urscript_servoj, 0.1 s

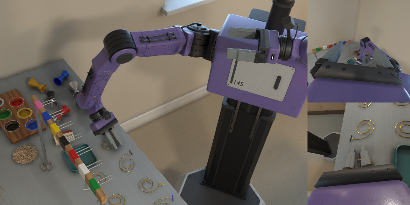R joints 109 39 -33 96 88 -79 22, 308 -443 19, 24 66 -71, 94 -34 0, 17. L joints 129 46 96 132 84 17 40, 301 -99 611, 19 -98 -7, -98 -19 -1, 94. Torso joints 790. Camera 1239 -7 1236, -69 -22 -69, -36 93 7
servoj([1.9023, 0.6834, -0.5795, 1.6763, 1.5339, -1.3853, 0.3870]) # right
rq_move(210) # right
servoj([2.2587, 0.8085, 1.6792, 2.3011, 1.4691, 0.2942, 0.7012]) # left
rq_move(0) # left
set_torso([0.790])

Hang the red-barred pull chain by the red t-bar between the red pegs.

servoj([1.8799, 0.6928, -0.5606, 1.6565, 1.5333, -1.3772, 0.3853]) # right
servoj([2.2577, 0.8015, 1.6765, 2.2953, 1.4654, 0.2934, 0.7029]) # left
